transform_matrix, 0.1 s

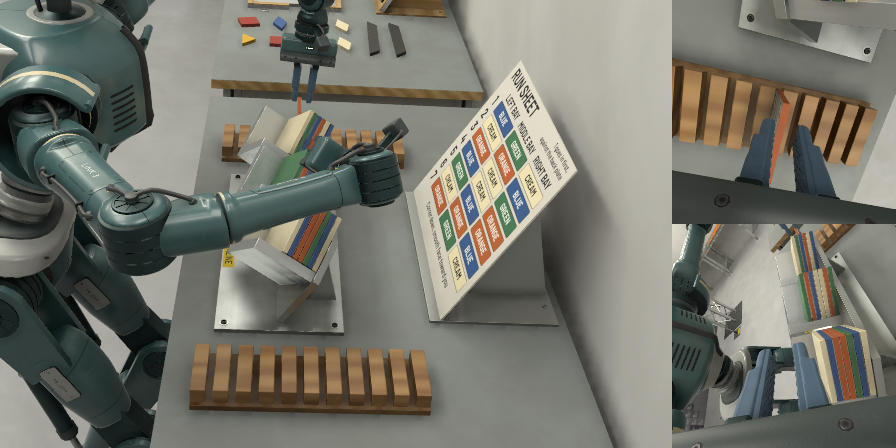R 442 -227 301, -29 86 -43, 82 -1 -57, 18. L 423 347 147, -9 -13 -99, -100 -1 9, 18. Base. Camera 376 -1442 982, 6 84 -54, 100 -3 7
right matrix: 0.491 0.822 -0.289 0.442 0.517 -0.008 0.856 -0.227 0.701 -0.570 -0.429 0.301; gripper: 0.018
left matrix: 0.018 -0.996 -0.089 0.423 -0.992 -0.007 -0.127 0.347 0.126 0.091 -0.988 0.147; gripper: 0.018
base: 0.000 0.000 0.000

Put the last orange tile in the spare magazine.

right matrix: 0.495 0.820 -0.287 0.444 0.506 -0.003 0.863 -0.227 0.706 -0.572 -0.417 0.307
left matrix: 0.015 -1.000 -0.023 0.423 -0.999 -0.014 -0.033 0.362 0.032 0.023 -0.999 0.139
